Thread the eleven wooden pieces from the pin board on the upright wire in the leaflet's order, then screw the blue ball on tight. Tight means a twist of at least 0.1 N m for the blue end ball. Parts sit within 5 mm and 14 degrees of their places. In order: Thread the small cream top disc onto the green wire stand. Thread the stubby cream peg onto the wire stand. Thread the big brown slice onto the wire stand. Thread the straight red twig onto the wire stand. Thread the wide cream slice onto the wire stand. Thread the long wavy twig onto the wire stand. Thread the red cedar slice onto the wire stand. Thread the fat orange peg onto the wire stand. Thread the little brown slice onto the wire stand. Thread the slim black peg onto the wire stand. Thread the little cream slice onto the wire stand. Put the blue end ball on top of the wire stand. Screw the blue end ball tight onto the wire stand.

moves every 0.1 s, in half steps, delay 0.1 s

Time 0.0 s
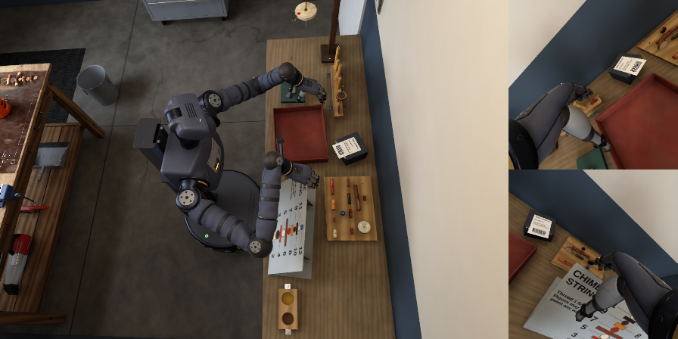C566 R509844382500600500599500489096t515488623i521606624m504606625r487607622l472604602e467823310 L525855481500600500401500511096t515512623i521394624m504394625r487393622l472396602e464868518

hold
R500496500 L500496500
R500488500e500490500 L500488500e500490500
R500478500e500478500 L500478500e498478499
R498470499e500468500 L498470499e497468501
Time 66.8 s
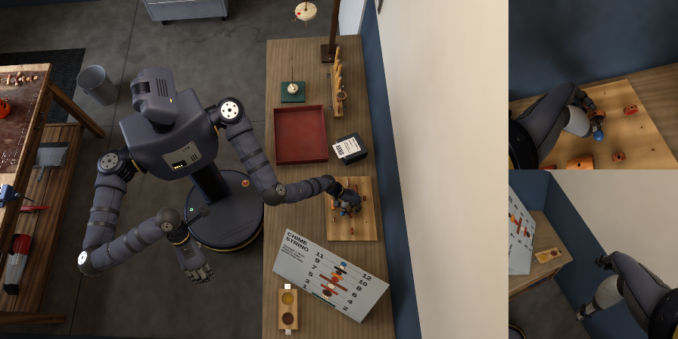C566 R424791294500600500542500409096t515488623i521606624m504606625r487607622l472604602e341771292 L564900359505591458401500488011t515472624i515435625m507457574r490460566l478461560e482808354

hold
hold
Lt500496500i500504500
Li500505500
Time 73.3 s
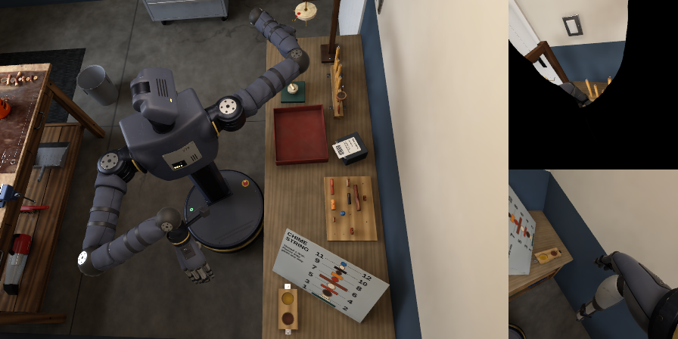C566 R424791294500600500542500409096t515488623i521606624m504606625r487607622l472604602e341771292 L506825533520591463412500452000t515464624i516444625m507454563r490457556l478458551e510776474

hold
L502506500
L502512499
L502514499
L500512500
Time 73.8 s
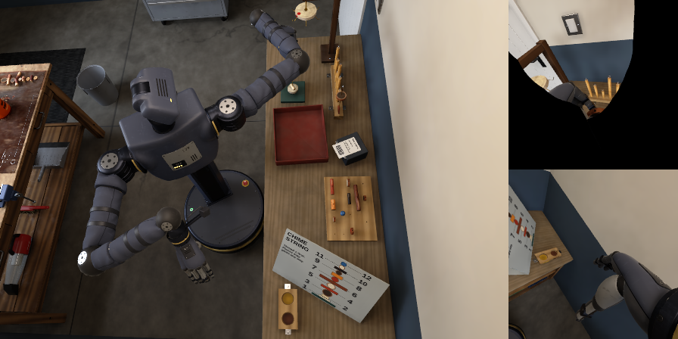C566 R424791294500600500542500409096t515488623i521606624m504606625r487607622l472604602e341771292 L507827533520591463412500452000t515464624i516444625m507454563r490457556l478458551e510777474

L500512500
L498514500
hold
L501508502
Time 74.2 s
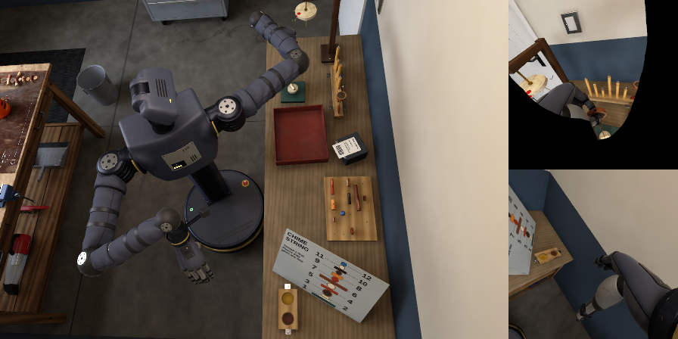C566 R423791293500600500542500409096t515488623i521606624m504606625r487607622l472604602e341771292 L506829533520591463412500452000t515464624i516444625m507454563r490457556l478458551e510777474

hold
hold
L500512498
L502526499
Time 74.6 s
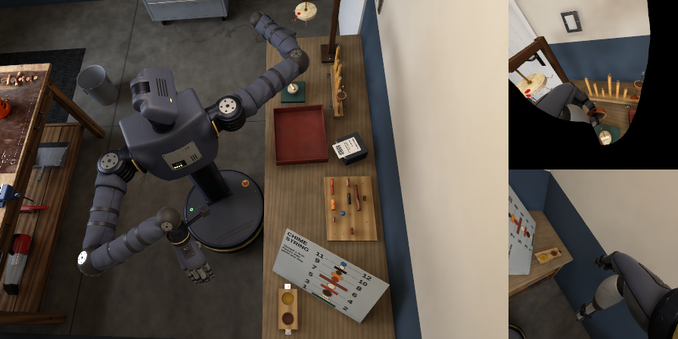C566 R423791294500600500542500409096t515488623i521606624m504606625r487607622l472604602e341771292 L507830533520591463412500452000t515464624i516444625m507454563r490457556l478458551e510777475

L502534500
L502540500
R500500500 L502554499
L502568499e491504512
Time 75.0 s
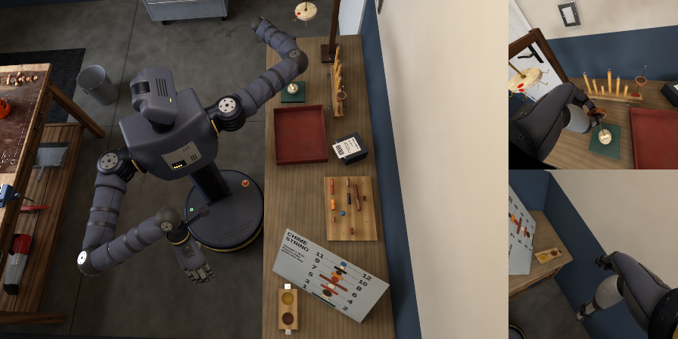C566 R423791294500600500542500409096t515488623i521606624m504606625r487607622l472604602e341771292 L506840533520591463412500452000t515464625i516444625m507454563r490457556l478458551e509779476

L502584499
L500594500
L500598500
L502598499
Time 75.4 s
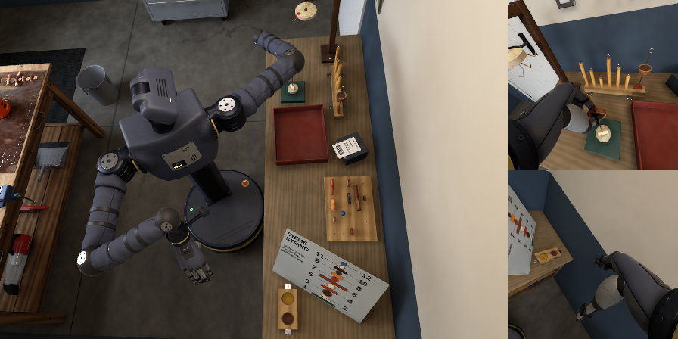C566 R423791294500600500542500409096t515488623i521606624m504606625r487607622l472604602e341771292 L507859533520590462412500452000t515464624i516444625m507455563r490457556l478458551e504783480

L502598499
R502500500 L500594500
L500584500
L500570500
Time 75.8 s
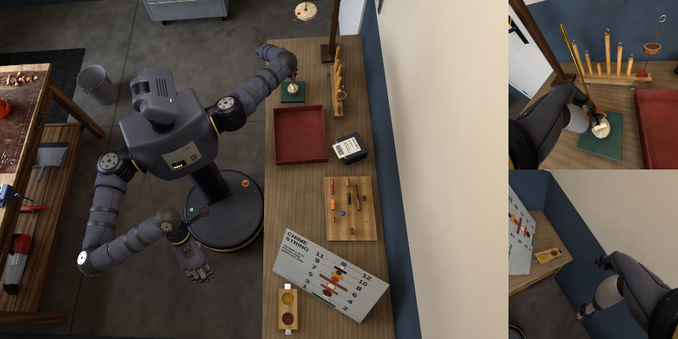C566 R424791294500600500542500409096t515488623i521606624m504606625r487607622l472604602e341771292 L507880533520590462412500452000t514464624i516445625m507455563r490457556l478458551e497791485

L500550500
L500532500t502486495i502513495
L500518500t501495499i501504499
Lt500501500i500499500
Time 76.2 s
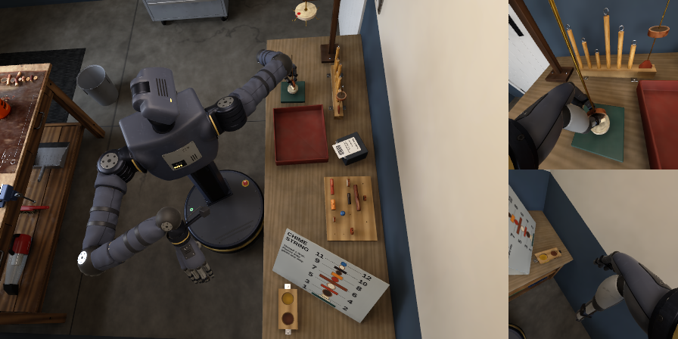C566 R424791294500600500542500409096t515488623i521606624m504606625r487607622l472604602e341770292 L507888533520590463412500452000t514464625i516444625m507455563r490457556l478458551e494795487

Lt500502500i500498500
Lt500503500i500497500
Lt500504500i499496500
Lt500506500i499493500m500502504r500500503l501502502
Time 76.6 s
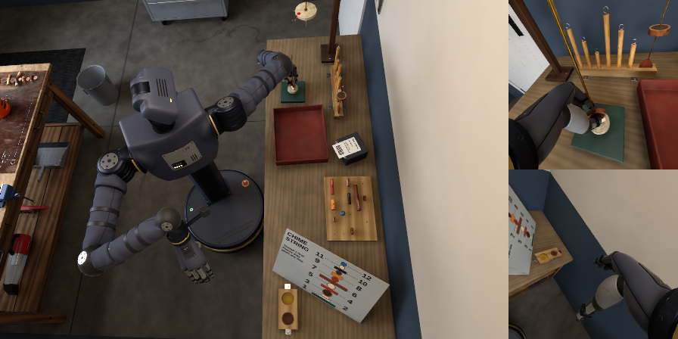C566 R424791294500600500542500409096t515488623i521606624m504606625r487607622l472604602e341770292 L507888533520591463412500452005t514468625i516441626m507455563r490457556l478458551e494795487

Lt500504500m500501504r500501504l500501502
Lt501502500m500500505r500502507l500502505
Lm500500503r500501504l500500504
Lr500499503l500500502
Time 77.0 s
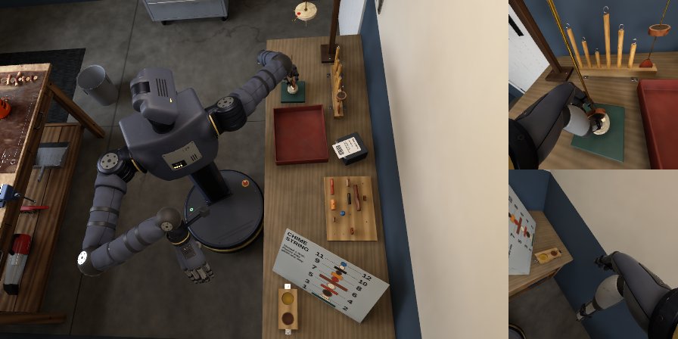C566 R424791294500600500542500409096t515488623i521606624m504606625r487607622l472604602e341770292 L507888533520591463412500452011t515472625i515435626m507456568r490459562l478460556e494795487

Lm500502504r500500502l500500502
hold
Lm499501503
Lm499500502r500501501l501500501
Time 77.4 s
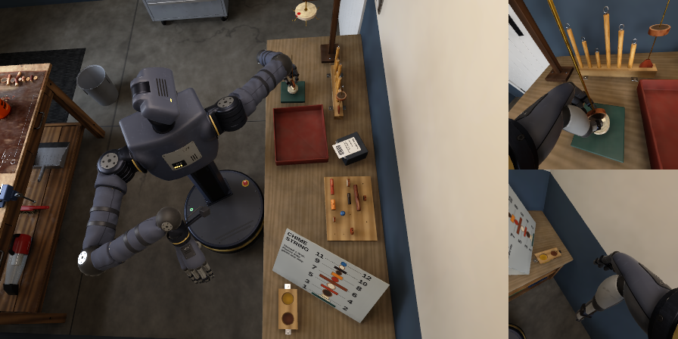C566 R424791294500600500542500409096t515488623i521606624m504606625r487607622l472604602e341770292 L507888533520591463412500452010t515472625i515435626m506458572r490459565l478460558e494795487

L500498502t500503500i500497500m500499502l501500501
L492492515i500496500r500501501
L481484528m500499501r500500501l500501501
L458482537
L436484536
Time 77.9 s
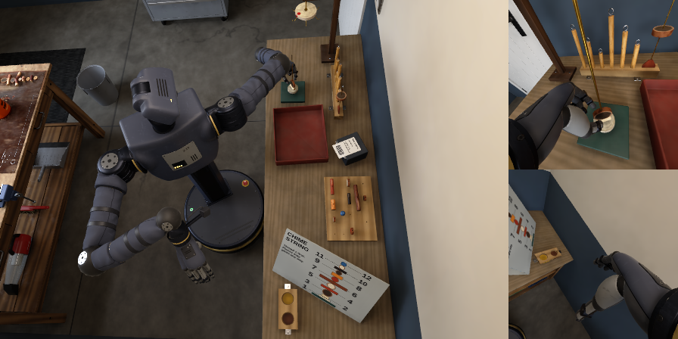C566 R424791294500600500542500409096t515488623i521606624m504606625r487607622l472604602e341770292 L502885539520591463412500452016t515475625i515431626m506457574r490460566l478461559e490796489

L421486502
L419482462e499482506
L434464441500502500500
L456446436500504500500
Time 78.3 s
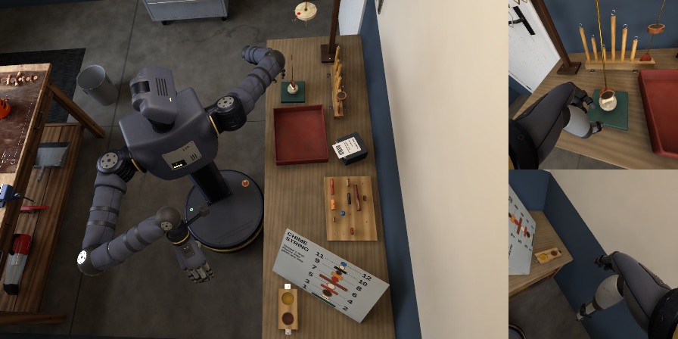C566 R424791294500600500542500409096t515488623i521606624m504606625r487607622l472604602e341770292 L485880533520591463412500452016t515475625i515431626m506457574r490460566l478461559e488793491

L493430443500506500500
L526418453498508500500
L539412456498508500500
L544412455498508501500
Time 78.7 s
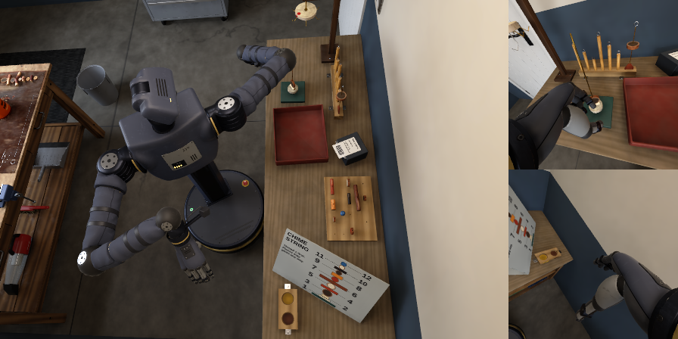C566 R424791294500600500542500409096t515488623i521606624m504606625r487607622l472604602e341770292 L488863522519591463410501456016t515475625i515431626m506457574r490460566l478461559e501784483

L544412455498508501500
L544414453498508500500
L545420449498508500500
L550426444498508500500
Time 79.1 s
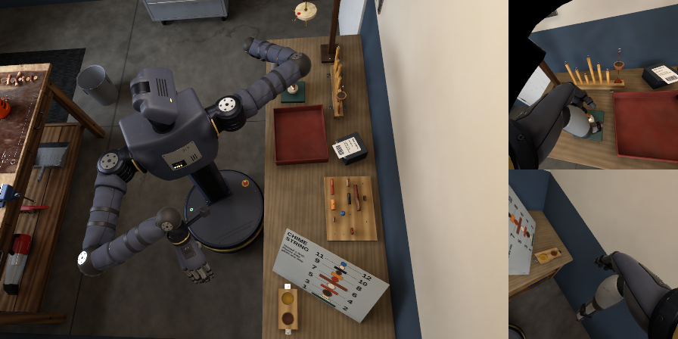C566 R424791294500600500542500409096t515488623i521606624m504606625r487607622l472604602e341770292 L497844512516591462408500461016t515475625i515431626m506457574r490460566l478461559e514778469

L555436435498508500500
L556450427498508500500
L558466419498508500500
L559478415498508500500
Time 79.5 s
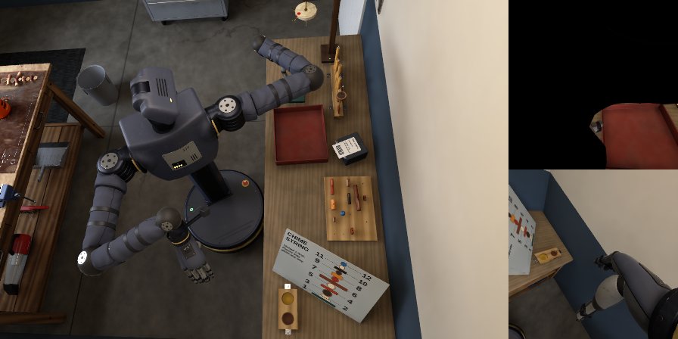C566 R424791294500600500542500409096t515488623i521606624m504606625r487607622l472604602e341770292 L509833496514591461406500467016t515475625i515431626m506457574r490460566l478461559e524776449

L559488415498508500500
L560496413498508500500e518470399
L558500413500508500500e509454403
L558500413500508498500
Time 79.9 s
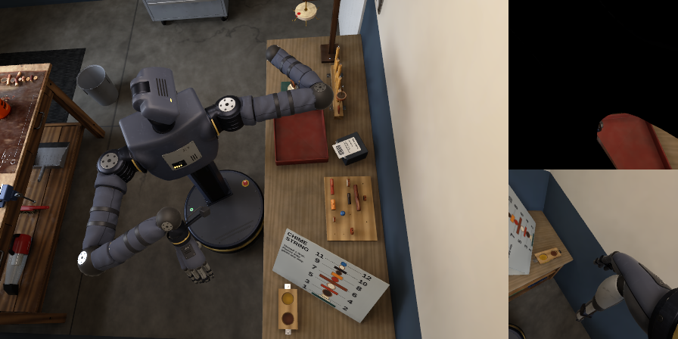C566 R424791294500600500542500409096t515488623i521606624m504606625r487607622l472604602e341770292 L523831476511591460404500473016t515475625i515431626m506457574r490460566l478461559e528770426

L558498413500506498500
L558500413498506500500
L558504411498508500500
L556508413500508500500
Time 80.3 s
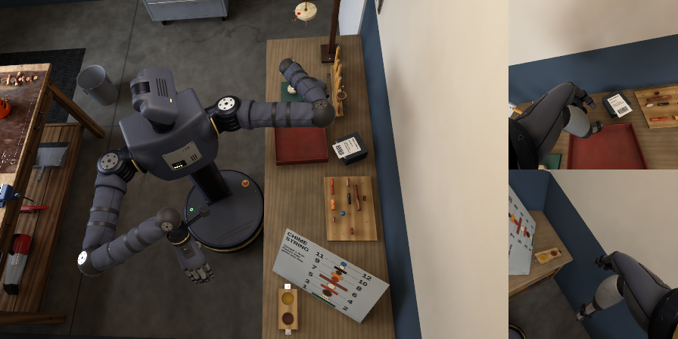C566 R424791294500600500542500409096t515488623i521606624m504606625r487607622l472604602e341770292 L536832456510591459402500478016t515475625i515431626m506457574r490460566l478461559e526765404

L548520411500506500500
L540534411500508500500
L531548415500508500500
L521560421500508500500
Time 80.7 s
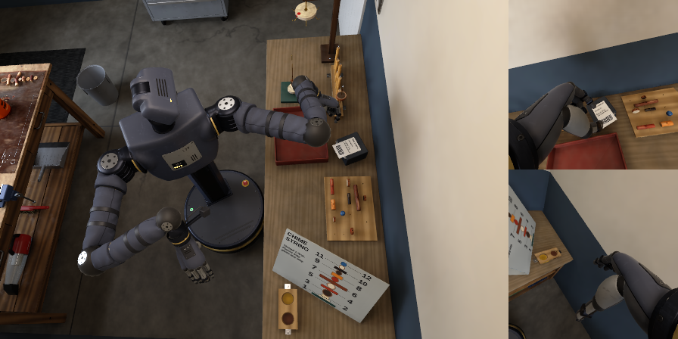C566 R424791294500600500542500409096t515488623i521606624m504606625r487607622l472604602e341770292 L545839437507591458401500484016t515475625i515431626m506457574r490460566l478461559e519763387

L511570427500508500500
L506576432500506500500
L501580434500506500500
L497582436502506500500e490534481
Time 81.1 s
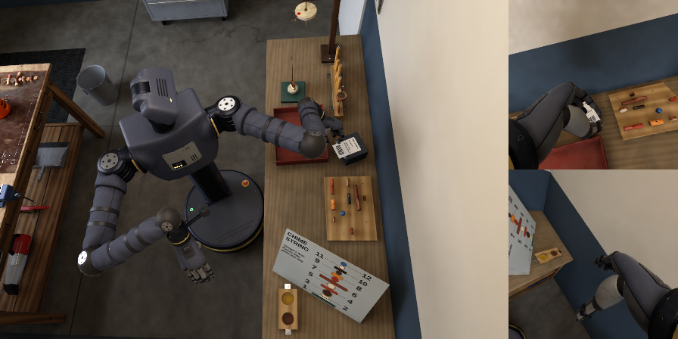C566 R424791294500600500542500409096t515488623i521606624m504606625r487607622l472604602e341770292 L546856421504590457401500489016t515475625i515431626m506457574r490460566l478461559e516768379

L497582436502506499500e490534481
L499582436500508498500
L498582438500508500500
L498580440500506500500
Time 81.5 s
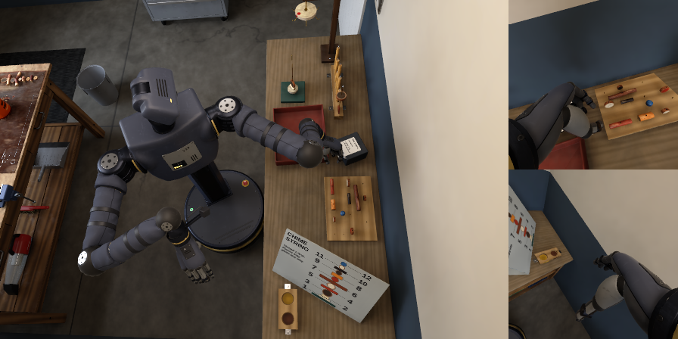C566 R424791294500600500542500409096t515488623i521606624m504606625r487607622l472604602e341771292 L546875406502591458400500495016t515475625i515431626m506457574r490460566l478461559e514777375

L499572452500504500500e474558469
L498560465502504500500e463568465
L499544479e468554472
L498530491e479538485
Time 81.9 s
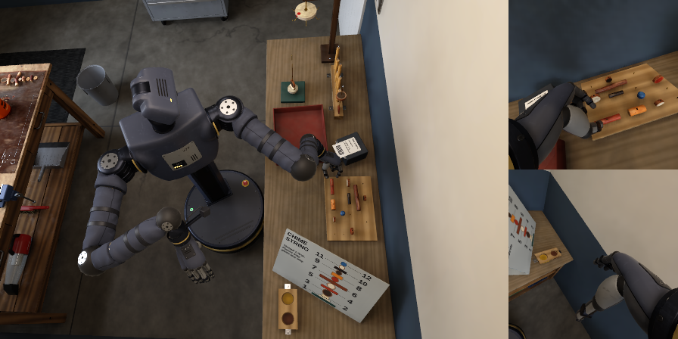C566 R424791294500600500542500409096t515488623i521606624m504606625r487607622l472604602e341770292 L545888398501591458400500498016t515475625i515431626m506457574r490460566l478461559e507790368

L499518498e484528490
L500510500e486520490
Le493512496
hold
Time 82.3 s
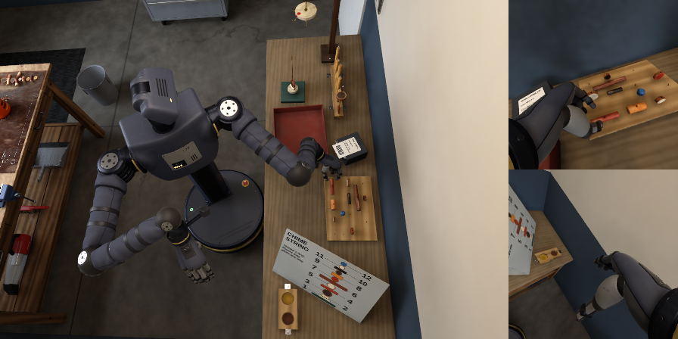C566 R424791294500600500542500409096t515488623i521606624m504606625r487607622l472604602e341771292 L545891398501591458400500498016t515475625i515431626m506457574r490460566l478461559e505795367

hold
L500500500
L500502500
L503512495e485520492
L505526487e471538485
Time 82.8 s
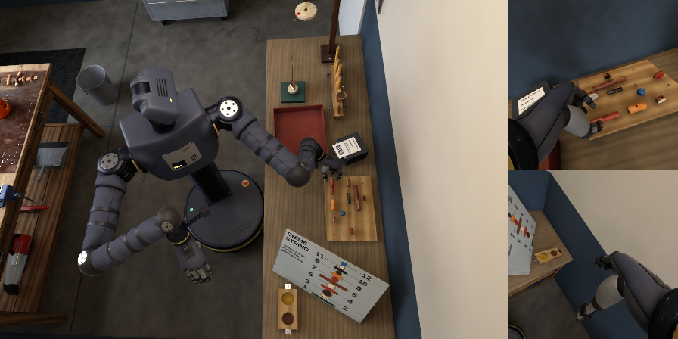C566 R424791294500600500542500409096t515488623i521606624m504606625r487607622l472604602e341770292 L546892397501591458400500498016t515475625i515431626m506457574r490460566l478461559e503796366

L507534481e466546486
L507538479e469544491
L503536486e476538496
L501530494e478536499
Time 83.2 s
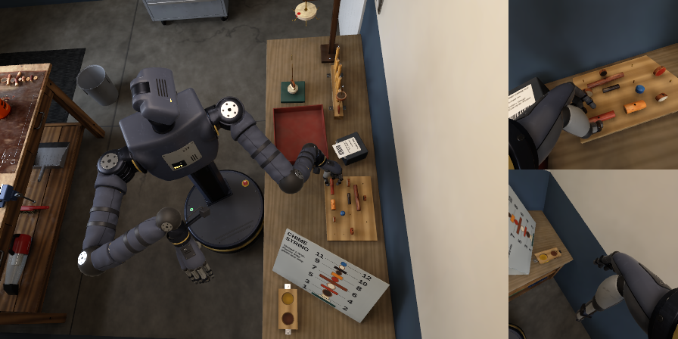C566 R424791294500600500542500409096t515488623i521606624m504606625r487607622l472604602e341771292 L547900393501591458400500498016t515475625i515431626m506457574r490460566l478461559e497806364

L500526498e479534501
L500522500e483528502
L500512502e491516502
hold
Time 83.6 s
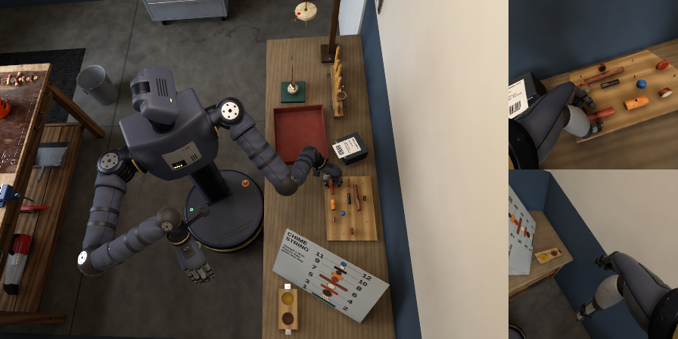C566 R424791294500600500542500409096t515488623i521606624m504606625r487607622l472604602e341770292 L547905394501591458400500498016t516475625i515431626m506457574r490460566l478461559e494811364

L500504498498500500500t499493500i500506500
hold
Li500506500
Lt499492499i500506500
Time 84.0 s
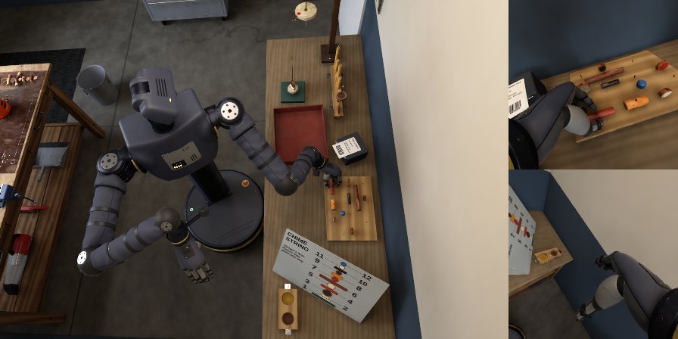C566 R423791294500600500542500409096t515488623i521606624m504606625r487607622l472604602e341771292 L547905393501590457400500497009t516471625i516437626m506457574r490460566l478461559e494812364

Lt499493499i501506500
Lt499493499i501507500
Lt498497499i500503499
Lt499493498i501506498m500500499r500500499
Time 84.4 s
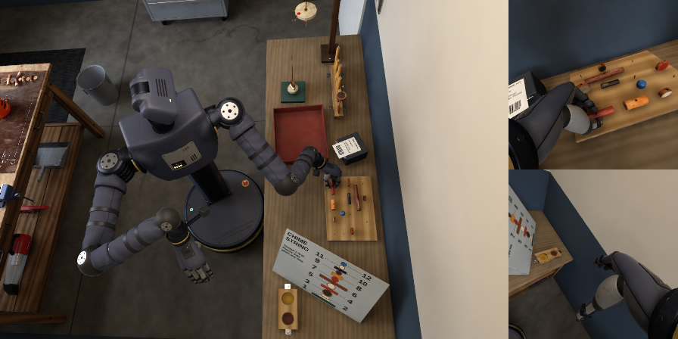C566 R423791294500600500542500409096t515488623i521606624m504606625r487607622l472604602e341771292 L547905393501590457400500497005t517469625i516441626m506457574r490460566l478461559e494812364

Lt499488496i501510496m500500497r500500497l501499498
Lt500486496i502512496
Lm500500497r500500497l501499497
Lm500500497r500500497
Lm500500497r500500497l500500498
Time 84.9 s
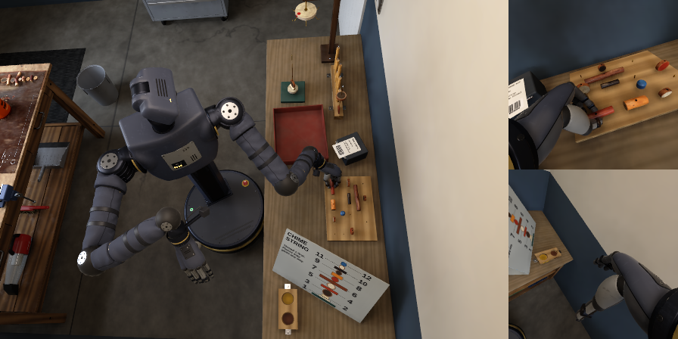C566 R423791294500600500542500409096t515488623i521606624m504606625r487607622l472604602e341771292 L547905393501590457400500497004t517468625i516442626m506456571r490460562l479460556e494812364

Lm500500497r500500497l500500498
hold
Lm500500497r500499497l500499498
hold
L500496500m500500497l500499498
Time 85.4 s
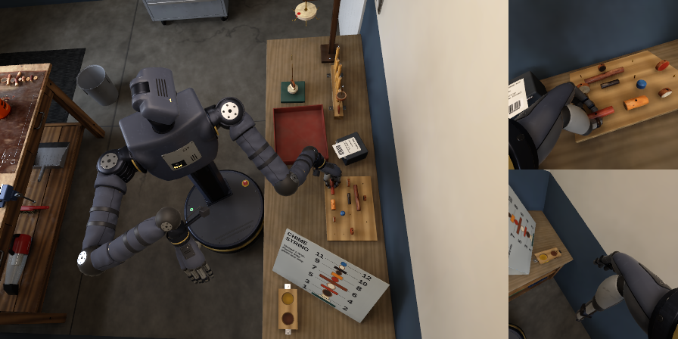C566 R423791294500600500542500409096t515488623i521606624m504606625r487607622l472604602e341770292 L547905393501590457400500497004t517468625i516442626m506456566r490459558l479459553e494812364

L500484500r499499498l500499498
L500466500t500489497i501510497m500499498
L500450502t500492498i501506498r500498499
L499434514500498500500t500493498i501505498m500500501r500499501l501501501e510456486
